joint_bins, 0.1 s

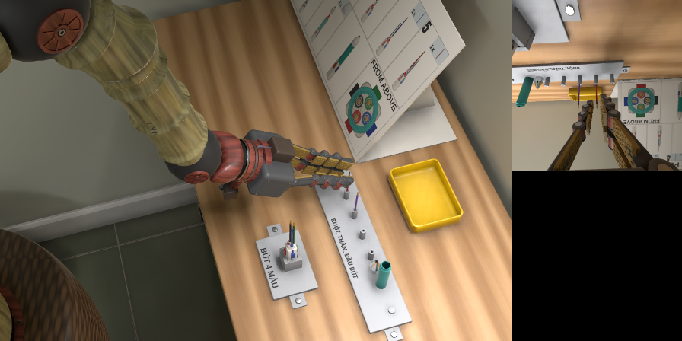R joints -43 6 72 87 32 -43 -9, 540 338 91, 79 24 -57, -29 96 0, 14. Torso joints 266. Base. Camera 453 -320 1127, -4 54 -84, 100 2 -3

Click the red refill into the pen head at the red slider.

128 129 128 127 128 128 128 0 128 128 128 128
